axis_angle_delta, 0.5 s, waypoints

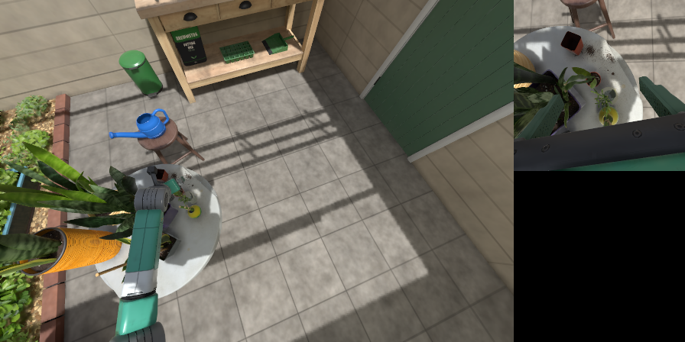R 437 383 835, 42 30 -86, 58 -81 0, 110. Camera 256 3 1529, 36 2 -93, 5 -100 0

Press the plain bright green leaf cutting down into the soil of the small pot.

position: 0.0 0.4 -1.8; rotation: 0.00 0.00 -1.00 1.5
